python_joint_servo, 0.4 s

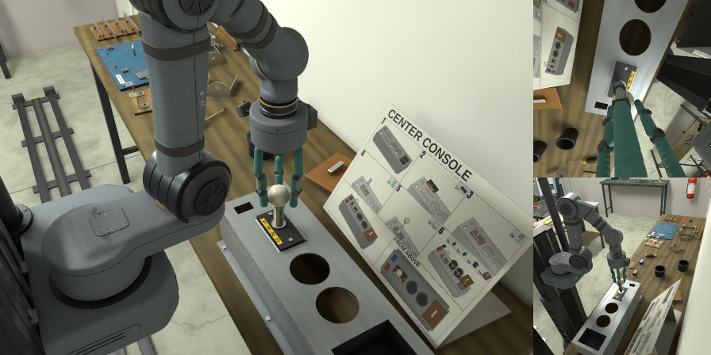R joints -2 -15 -3 142 -13 47 36, 411 61 194, 1 0 -100, -51 -86 0, 51. Torso joints 838. Base. Camera 62 -533 831, 36 67 -65, 88 -48 -1
arm.servo_j([-0.031, -0.259, -0.050, 2.483, -0.221, 0.812, 0.624])
arm.gripper.move(0.051)
torso.move(0.838)
base.move(0.000, 0.000, 0.000)

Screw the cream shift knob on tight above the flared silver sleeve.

arm.servo_j([0.108, -0.491, -0.023, 2.453, -0.215, 0.821, -0.139])
